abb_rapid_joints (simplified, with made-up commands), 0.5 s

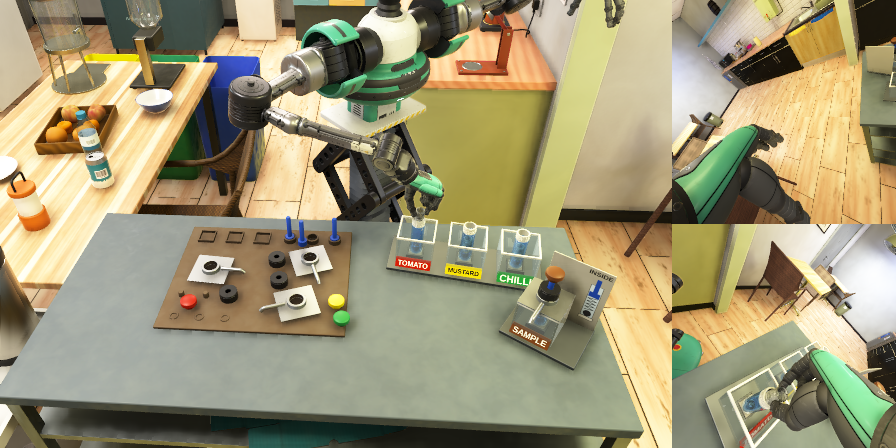R joints 110 81 -118 116 112 -50 -42, 406 -249 153, 0 -1 -100, 41 91 -1, 9, tips 16 29 124, 15 61 126, 7 46 62, -10 43 56, -22 41 51. L joints 111 86 -62 108 92 -100 22, 381 399 464, 0 0 -100, -100 0 0, 96, tips 15 12 123, 21 -106 124, 4 -106 125, -13 -107 122, -28 -104 102. Torso joints 337. Base. Camera 1083 -1080 985, -59 49 -64, 65 76 -1
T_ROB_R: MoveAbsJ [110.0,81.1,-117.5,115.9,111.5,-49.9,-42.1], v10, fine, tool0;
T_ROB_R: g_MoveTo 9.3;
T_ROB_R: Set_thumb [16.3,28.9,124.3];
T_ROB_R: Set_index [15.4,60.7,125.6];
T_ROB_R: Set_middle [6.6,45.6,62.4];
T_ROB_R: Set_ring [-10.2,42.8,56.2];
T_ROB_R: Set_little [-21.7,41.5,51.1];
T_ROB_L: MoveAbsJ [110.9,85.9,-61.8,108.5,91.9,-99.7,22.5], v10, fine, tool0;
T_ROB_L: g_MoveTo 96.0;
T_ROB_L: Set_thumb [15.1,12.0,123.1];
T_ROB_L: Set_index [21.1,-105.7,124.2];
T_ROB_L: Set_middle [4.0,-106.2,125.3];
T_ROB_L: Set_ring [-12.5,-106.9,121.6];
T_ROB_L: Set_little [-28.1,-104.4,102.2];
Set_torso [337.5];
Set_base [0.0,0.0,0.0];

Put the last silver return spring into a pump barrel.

T_ROB_R: MoveAbsJ [109.9,81.2,-117.5,116.2,111.3,-49.7,-41.9], v10, fine, tool0;
T_ROB_R: g_MoveTo 9.0;
T_ROB_R: Set_thumb [16.2,27.6,124.4];
T_ROB_R: Set_index [15.5,61.7,125.7];
T_ROB_R: Set_ring [-10.6,42.3,55.7];
T_ROB_R: Set_little [-21.3,41.5,51.1];
T_ROB_L: MoveAbsJ [110.9,85.8,-61.8,108.4,91.9,-99.7,22.5], v10, fine, tool0;
